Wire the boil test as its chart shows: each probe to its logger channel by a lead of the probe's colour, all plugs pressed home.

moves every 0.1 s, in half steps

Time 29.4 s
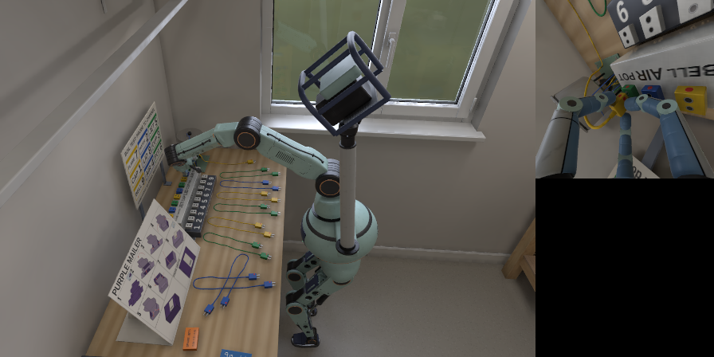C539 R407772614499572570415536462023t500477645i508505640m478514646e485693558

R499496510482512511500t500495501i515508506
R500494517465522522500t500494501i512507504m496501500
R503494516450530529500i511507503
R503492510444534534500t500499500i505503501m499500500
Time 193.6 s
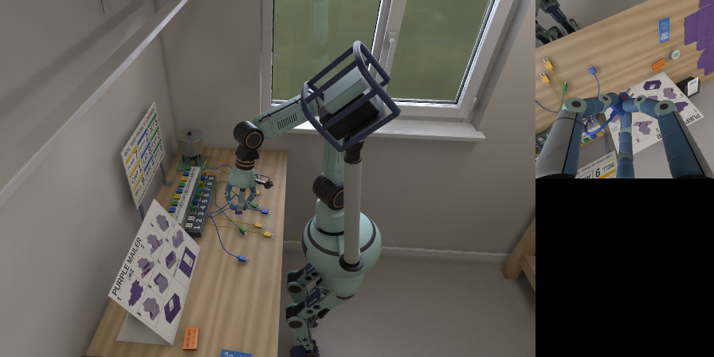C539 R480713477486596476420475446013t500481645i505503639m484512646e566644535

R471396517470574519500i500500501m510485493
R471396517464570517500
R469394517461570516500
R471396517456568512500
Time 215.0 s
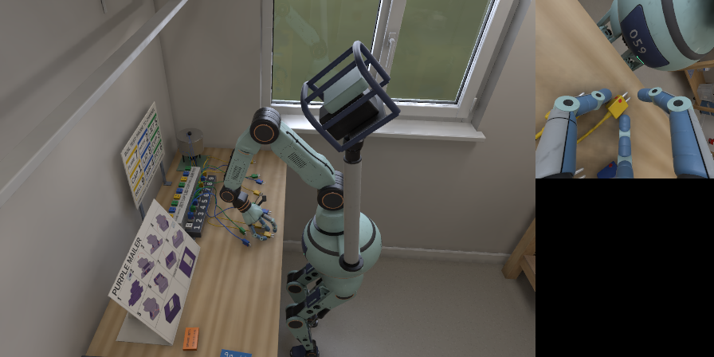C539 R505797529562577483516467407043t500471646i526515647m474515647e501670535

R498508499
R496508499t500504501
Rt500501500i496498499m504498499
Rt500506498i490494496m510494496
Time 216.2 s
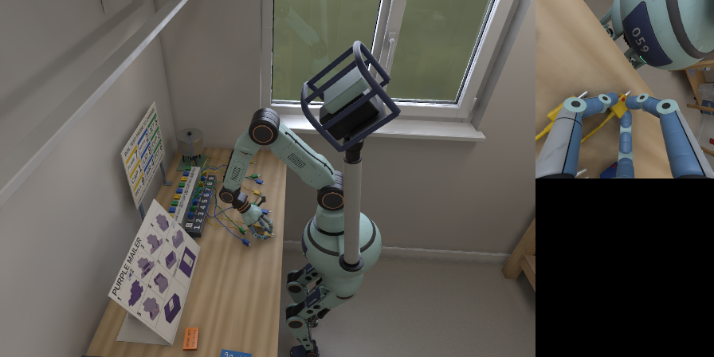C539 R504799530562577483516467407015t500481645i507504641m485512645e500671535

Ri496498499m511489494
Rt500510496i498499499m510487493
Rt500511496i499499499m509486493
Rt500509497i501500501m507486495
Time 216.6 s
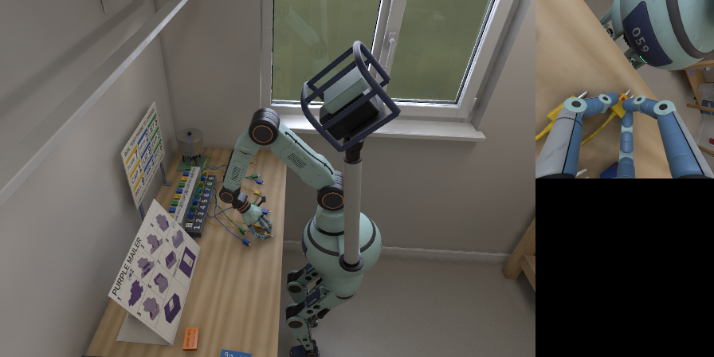C539 R504799530562577483516467407012t500481645i504503639m486513645e500671535

Rt500507498i503501502m505487496
Rt500508497i501500501m506485495
Rt500510496i499499499m509485493
Rt500511495i497498498m511485492
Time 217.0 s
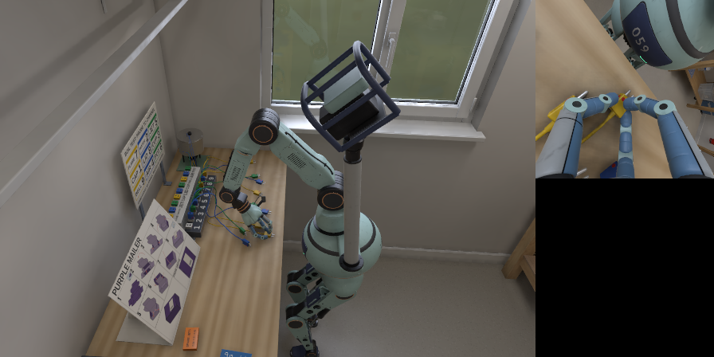C539 R504798529562577483516467407013t500481645i505502640m484512646e500671535

hold
R500500500
R500494500
R500478500t500509496i502501501m508486493
R499454502t500505498i507504504m503489497
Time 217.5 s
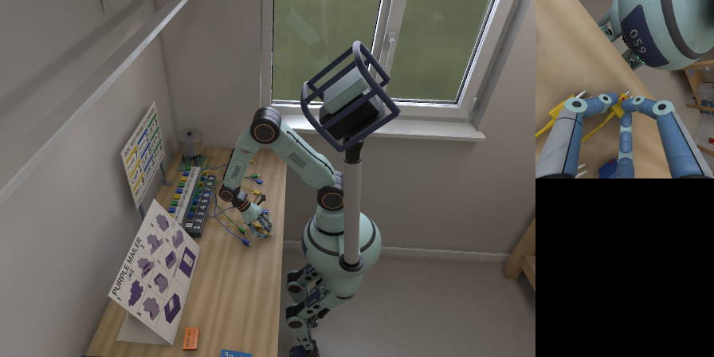C539 R504795530562577483516467407013t500481646i504502639m484512646e502670535

R496430505504504501500t500504498i508505504m502491497
R494412511516512503500t500505498i506503503m503491497
R491404514530526504500
R490408516544540507500t500507497i499499499m508491495
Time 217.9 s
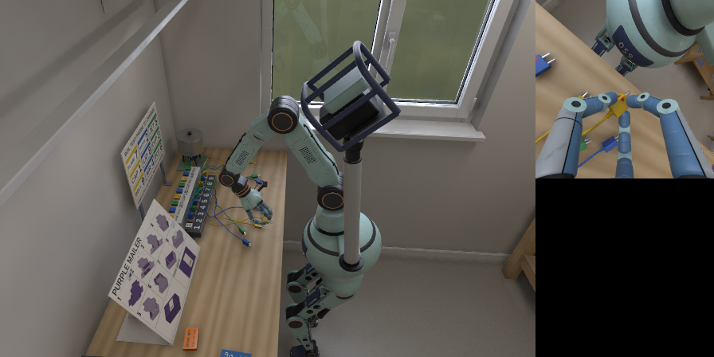C539 R502776532556581487503482402019t500480646i510505643m482510646e516658533

R490410518554550508500t500508497i497498499m509490495
R490414516555554513500t500509496i495498498m511490494
R490416516554556516500t500511495i494497497m512489493
R492418516551558518500t500512495i494497497m513488492
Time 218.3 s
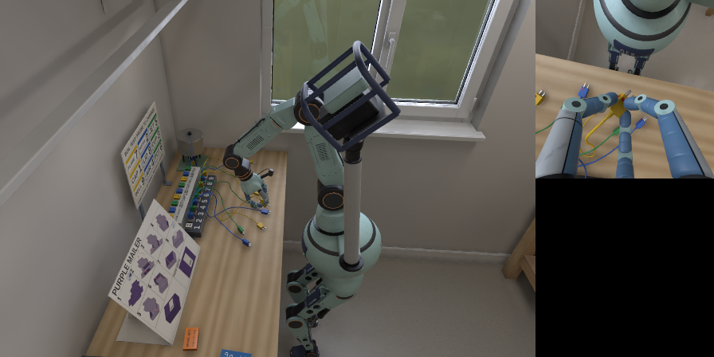C539 R500758536544590501463519409014t500481645i505503641m483511646e537648530

R492418516548560521500i496498498m512487492
R490418516547562525500i498499499
R490422516541562527500m511485492
R490422516538564530500
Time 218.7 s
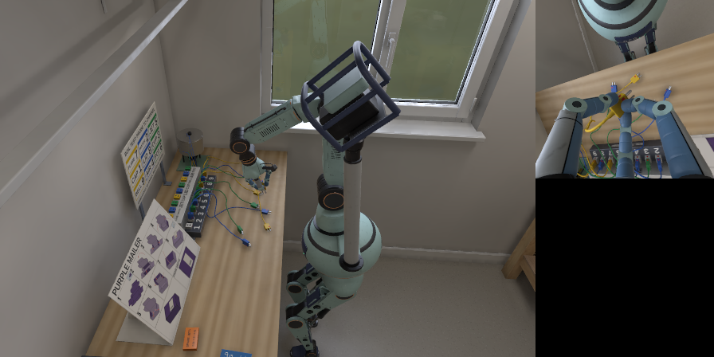C539 R498740540528595513422531446012t500481646i503502639m484511646e556644529

R491422514536566531500
R491422514533566535500
R490424516528566535500
R493426514524566536500
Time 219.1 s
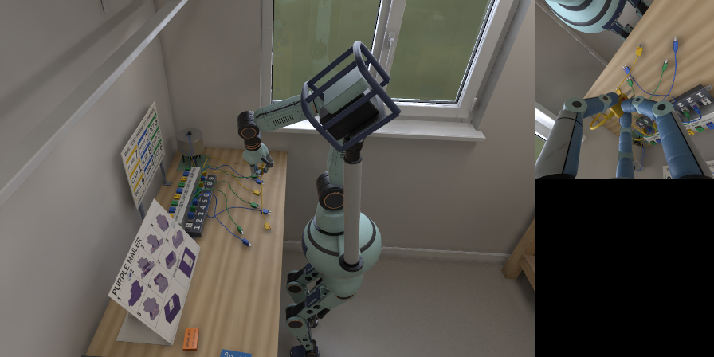C539 R496723543513596524401514496012t500481646i503502639m484511646e570643529

R491426514523568538500
R490426516520568539500
R490428516515568541500
R493426514513568543500
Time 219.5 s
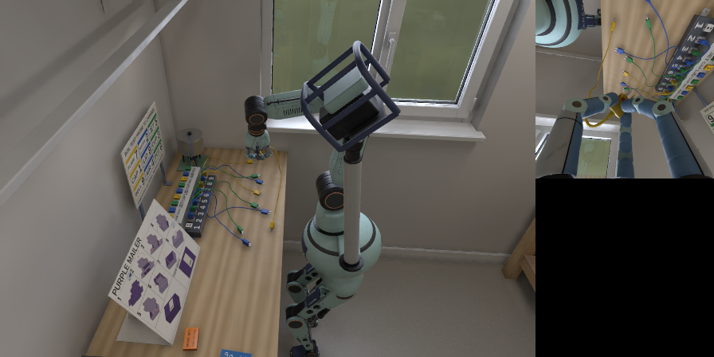C539 R494707547498594534413482546012t500481646i503502639m484511646e580644530

R493426514511568542500m510484492
R491428514508566543500
R489428513508566545500
R491430514503566546500
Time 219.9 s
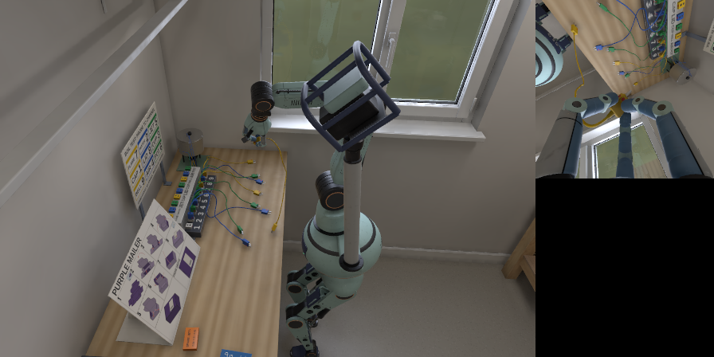C539 R492691550487590542455457578012t500481646i503502639m483511646e585645532

R491430514501566547500
R493430514501566547500
R491432514498564548500
R490432516496564549500
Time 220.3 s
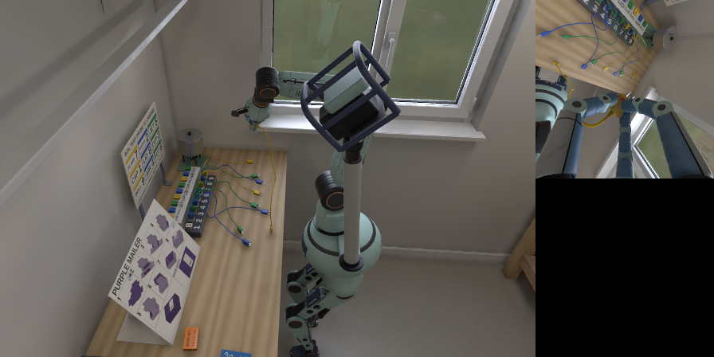C539 R490676553478584549514453587012t500481646i503502639m483511646e586645533

R492434510494560547500
R494440498489554543500
R498456476483540532500
R505474449476522519500
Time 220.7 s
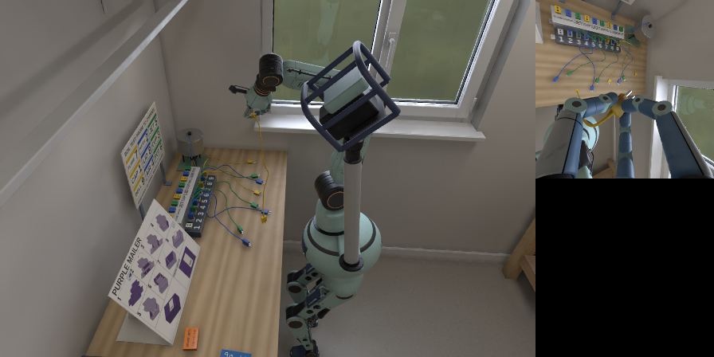C539 R489664550472583548554472579012t500481646i503502639m483511646e585645535

R508490427470506507500
R512498415466498499500
R512500409467494493500
R510502408466492488500
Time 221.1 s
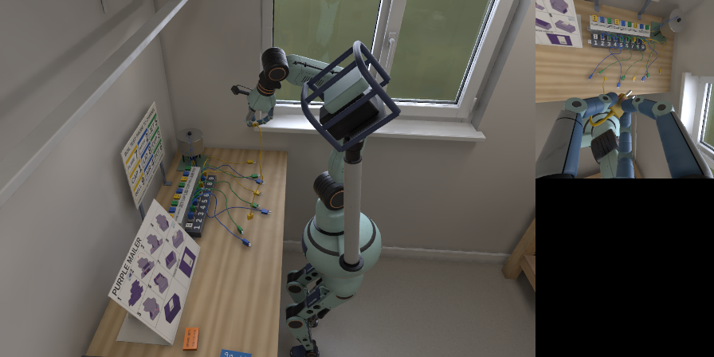C539 R491664532473592528553490584012t500481646i503502639m483511646e582645539

R511504407467492484500
R511504407470492481500
R512502405472492478500
R510502404472492476500
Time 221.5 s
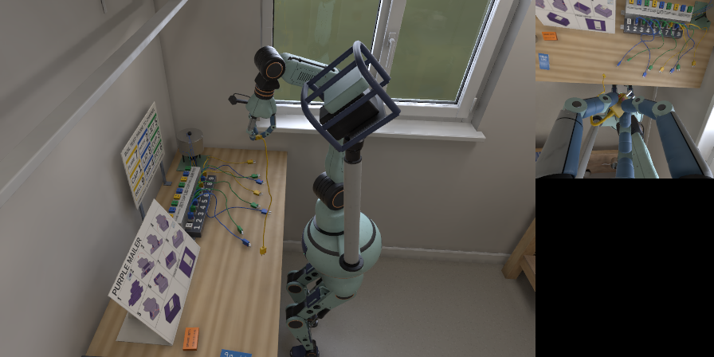C539 R494664511485599507548501588012t500481646i503502639m483511646e574644538

R509504408475492474500
R508506410478490473500
R504516421481490474500m509484493
R497532446486494480500
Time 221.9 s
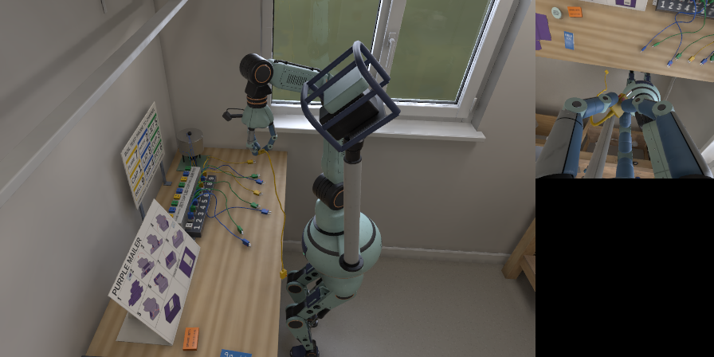C539 R496667493503600493544505590012t500481646i503502639m483510646e563644534

R483546481491496489500
R465554515496498494500
R446554541
R435548554498500499500
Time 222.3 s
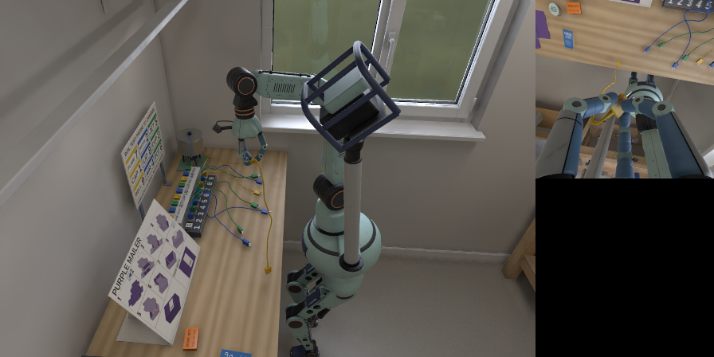C539 R488678497507599490543506590013t500481646i503502639m482510646e560644531

R432550557
R432558557
R434570557502496501500
R436584556504490501500
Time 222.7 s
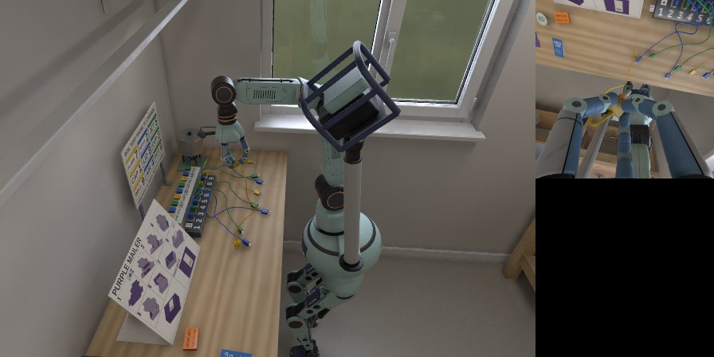C539 R473691510508599490541506591013t500481646i503502639m482510646e553644529

R440590558508478501500t501512494m511485492
R444588559515456499500
R443584561520438496500
R445580561522428493500
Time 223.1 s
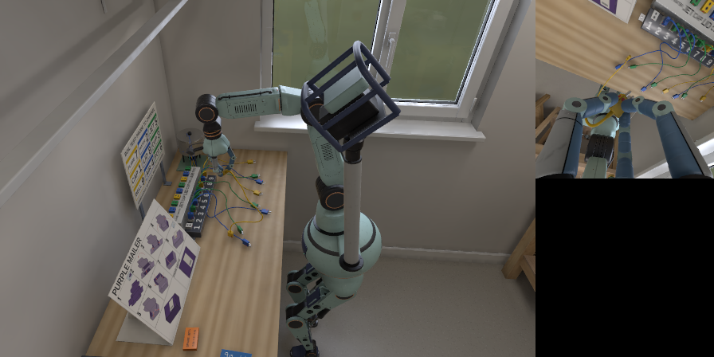C539 R461710523512599504508495600012t500481646i503502639m482510646e541647528

R447576562521424488500
R447574560520422484500
R447574560520420479500
R448574558519422477500
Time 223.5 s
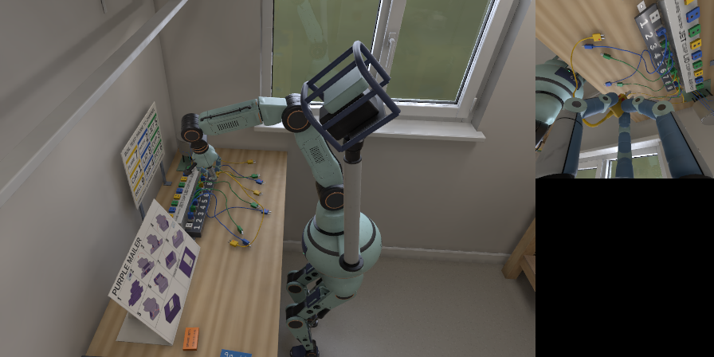C539 R450725536517595526452485586012t500481645i503502639m482510646e526653526

R446570560517422474500
R442564558518424472500
R438558557516424472500
R433556559515424469500
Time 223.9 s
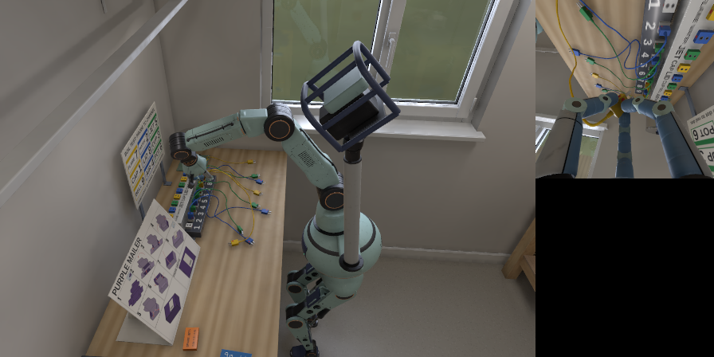C539 R439737548516588544415490552012t500481645i503502639m482510646e512661526

R430554561516426465500
R429554560517428463500
R429552558517428462500
R431552559518430460500t501511495m512486492
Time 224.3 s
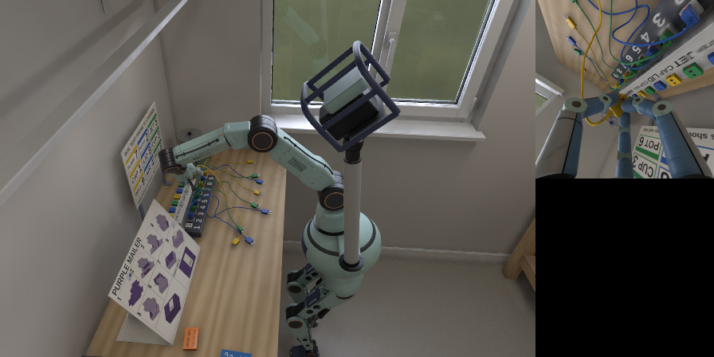C539 R422750563511577563402517496012t500481645i503502639m482510646e498673526

R444542546514444467500
R469522523508470484500
hold
Rt501509496i503501501m509487493
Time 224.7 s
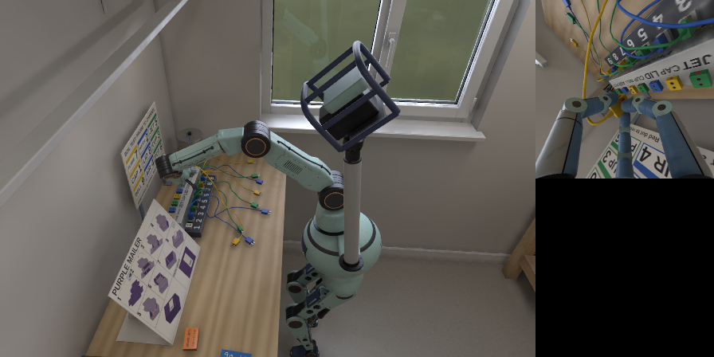C539 R416754568507573568406528479012t500481645i503502639m482510646e493679527

Rt501505498i507504504m505492497
R497502501t501504498i508505504m503493497
R476520513503490492500
R448544529508478484500m504493497
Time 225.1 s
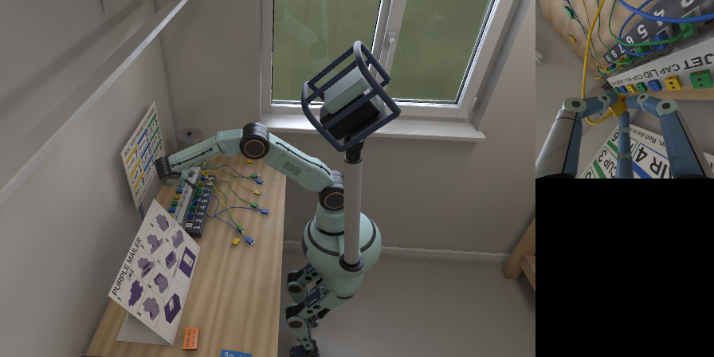C539 R413756570506571570409532475019t500480646i510506643m481510646e492681527

R442560528507478486500m506494497
R454558516t501506498i499499499m508493496
R477540507501496498500t501508497i497498498m510492495
R491524501t501506498i498499499m508492496
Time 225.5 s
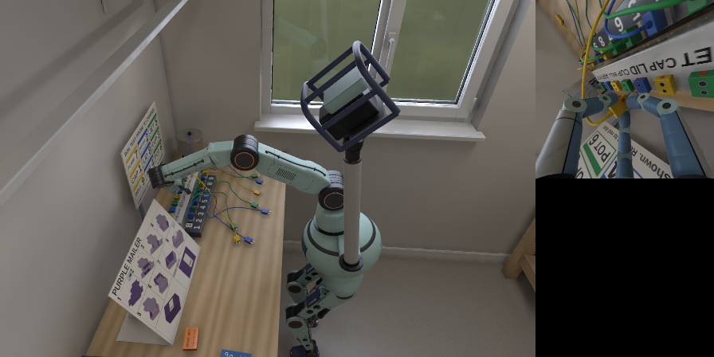C539 R404767574504569572413538469018t500481645i509505642m482511646e483694528

R498510499t500504498i501501501m505494497
Rm505493497
hold
hold
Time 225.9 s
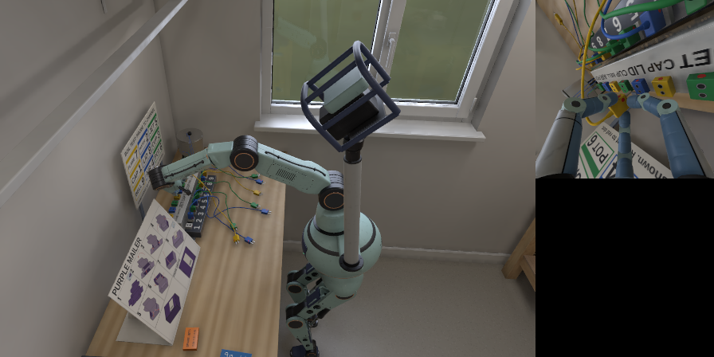C539 R404768573504569572413538469020t500480645i510506643m482510646e483695528

hold
hold
R501504498
R501510496500498500500
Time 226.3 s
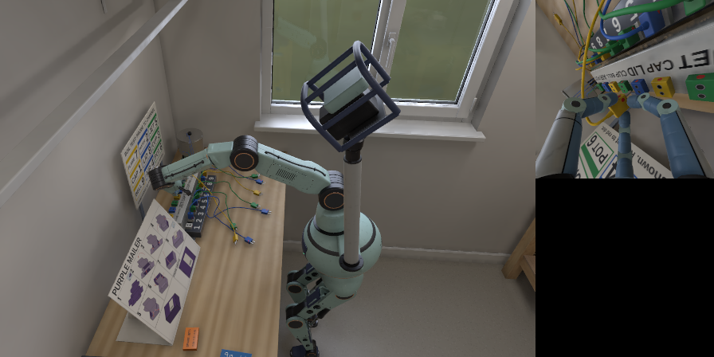C539 R404768573504569572413538468020t500480645i511506643m482510646e483695528

R499512496498496499500
R499510496499496497500
R501508498
R500506500
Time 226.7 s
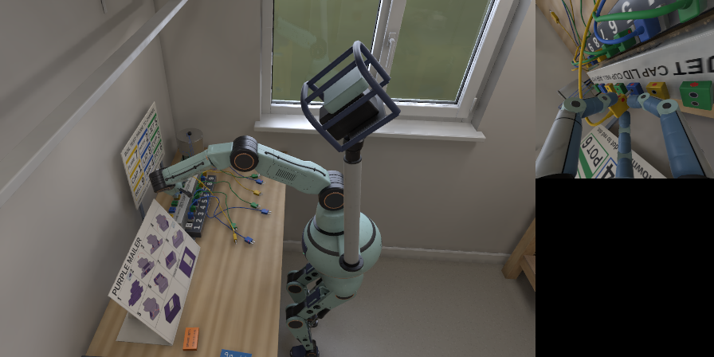C539 R404770572503570572414538466020t500480645i511506643m482510646e483695528

R500506500
R500506500
R500506500
R500504500
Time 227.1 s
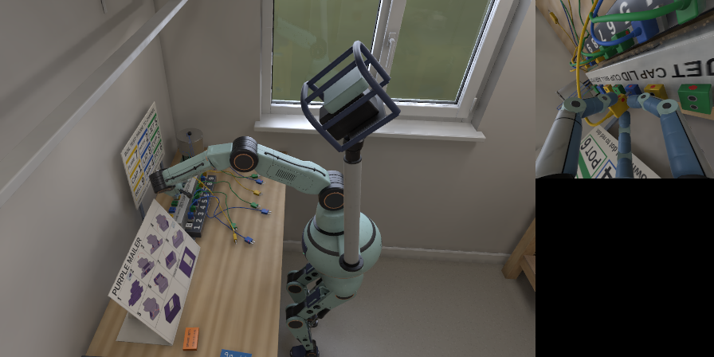C539 R404772572503570572414538466020t500480645i511506643m481510646e483696528

R498504499
R499504497
R501506496
R501506498m507495497
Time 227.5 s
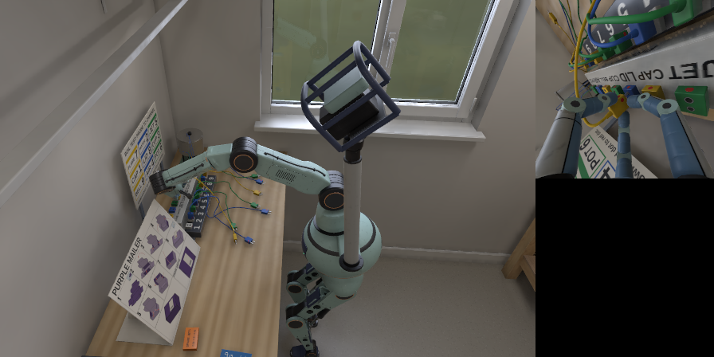C539 R404772572503570572414538466020t500480645i511506643m481509646e482696528

Rt500506498i499499499m509494496
Rt500508497i497498498m511494495
Rt500509497i496497498m512493494
Rt500510496i495497497m514492493
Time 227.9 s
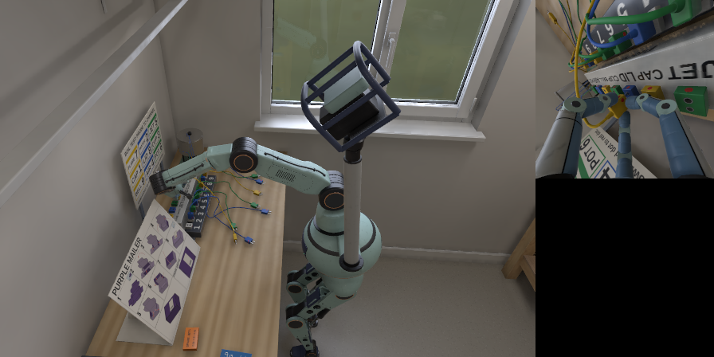C539 R404772572503570572414538466017t500481645i508505642m482511646e482696528

Rt500511496i495497497m515490492
R500504500t500511495i495497497m516488491
R499508502
R499512502
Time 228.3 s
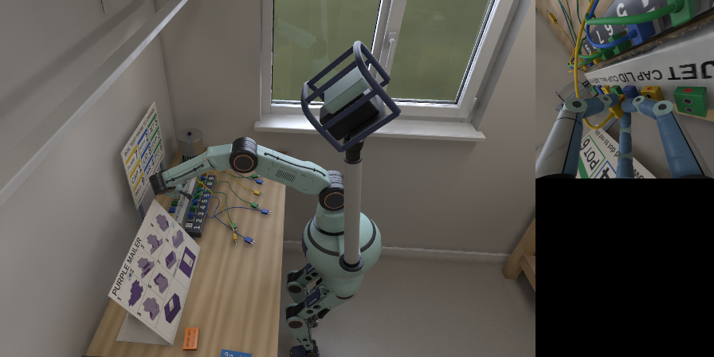C539 R404773572503570572414538466012t500482645i503502639m483512646e482697528

R499514502
hold
hold
R499508502
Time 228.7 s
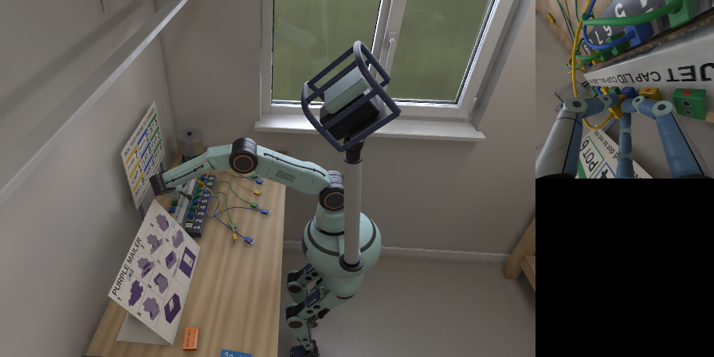C539 R404773572503569572414538467012t500482645i502501639m483511646e482697528

hold
hold
R500504500t500513494i497498498m519485488
R500502500t500512495i495497497m517487490
R500502500t500504498i499499499m506495497
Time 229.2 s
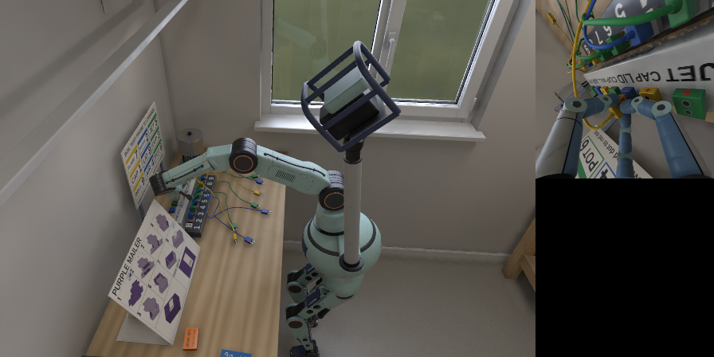C539 R404773572503570572414538467010t500482645i500500637m483511646e482697528

Rt500499500i503502501m499500500
Rt500496500i506503502m497501500
Rt500495500i507504502m496502500
R499500502
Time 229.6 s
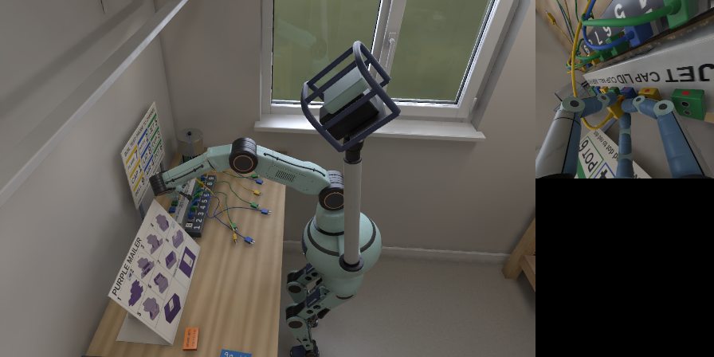C539 R404774572503570572414538466018t500478645i504502638m480513646e482697527

Rt500499500
Rm500501500
R500500500497502503500t500498500i511506504m498501500
R499496508481510512500t500496501i518511507
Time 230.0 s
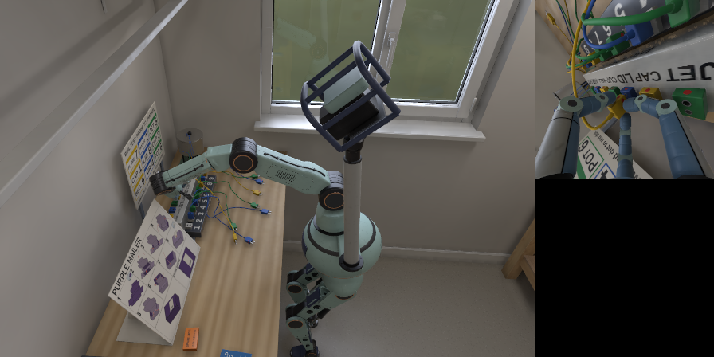C539 R404773572503570571413537466022t500477645i507503639m478514646e482697528

R499494515465520522500t500494501i524514508m496501500
R501492515450528529500i524516507
R504492512441532537500t500498501i521514506m499500501
R507490511438534540500i516511504
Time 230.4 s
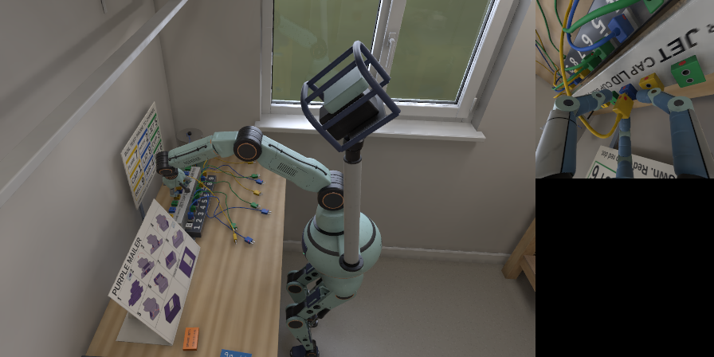C539 R404772574497590543403508476042t500471646i525515646m475515646e487688537

R508488507436534539500t500503500i505503502m503498500
R509490510441532537500t500503500i496497500
R506490513451528532500t500505500i487492499m505497500
R503494510468516519500t500502500i490494499m501499500
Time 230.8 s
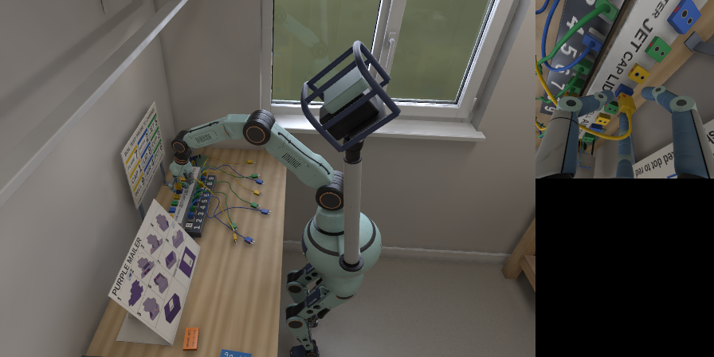C539 R405770575477597506403477503040t500474646i528517648m478513647e496678547

Rt500506498i492495496m508495497
Rt500502500i495497499m502499500
R501502498500500500500t500506498i491495497m508495497
Rt500511495i484491493m514492493
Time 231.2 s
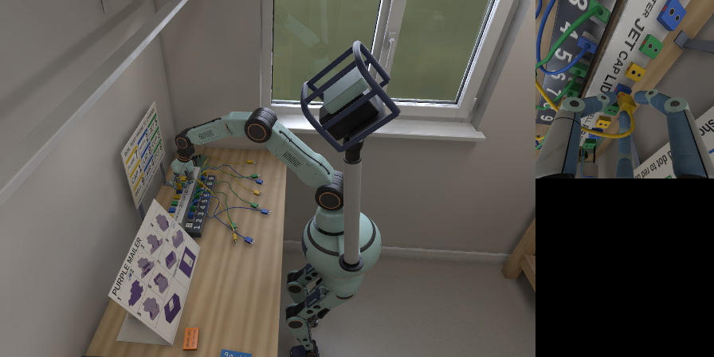C539 R405770575474597501404474506027t500479646i520512646m482510646e497678548

R500500500t500505501i495497501m503498501
Rt500502502i500499502m499501502
Rt500500501i496499499m504499499
Rt500509494i486492491m515492491
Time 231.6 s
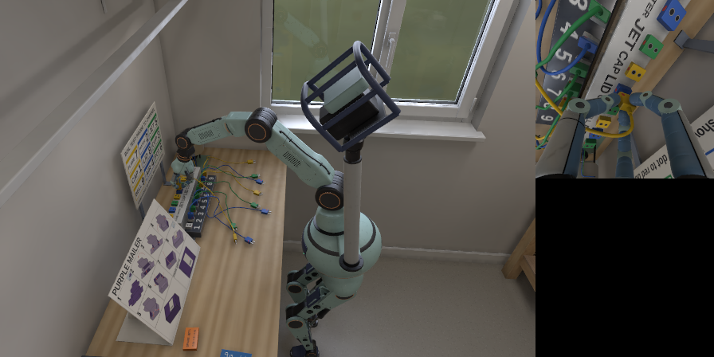C539 R405770575474597501404474506016t500484646i514508645m486508645e497678548

Rt500519489i476486483m525486483
Ri478488486m523487485
Rt500517492m522489486
Rt500516492
hold
Ri478489486m522489485
R500496500
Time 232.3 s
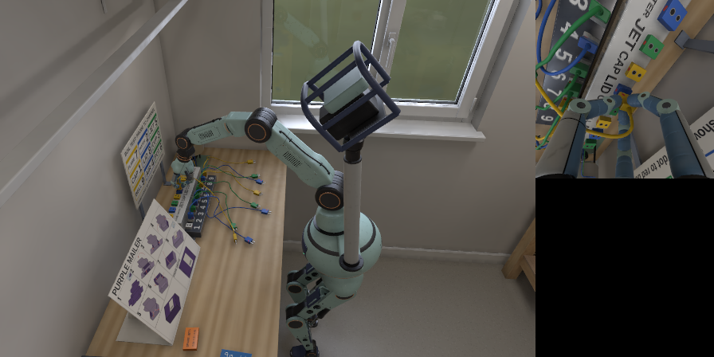C539 R405770575474597501404474506010t500487644i512506644m489505644e497678548

R500490500
R500480500
R502468501
R508448496501504503500
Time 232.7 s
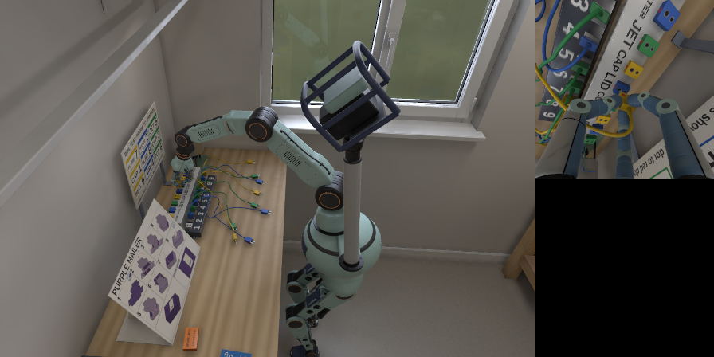C539 R405766575474597501404474506010t500487644i512506644m489505644e498676548

R514432490502506505500
R523436464502506505500
R528450438
R531472409501502498500
